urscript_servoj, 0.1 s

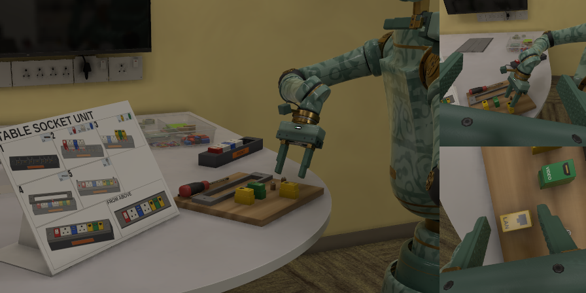R joints 82 20 -88 120 -157 89 20, 427 52 86, 29 41 -87, 81 -58 0, 56. L joints 33 47 79 140 -77 117 -42, 221 307 445, 53 -85 -7, -82 -48 -30, 110. Torso joints 229. Base. Camera 607 1715 545, 0 -97 -23, -100 0 0
servoj([1.4262, 0.3478, -1.5280, 2.0993, -2.7440, 1.5479, 0.3537]) # right
rq_move(126) # right
servoj([0.5829, 0.8162, 1.3772, 2.4377, -1.3375, 2.0378, -0.7314]) # left
rq_move(0) # left
set_torso([0.229])
set_base([0.000, 0.000, 0.0000])

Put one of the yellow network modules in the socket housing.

servoj([1.4196, 0.3511, -1.5306, 2.0979, -2.7481, 1.5406, 0.3527]) # right
set_base([0.000, 0.000, 0.0001])
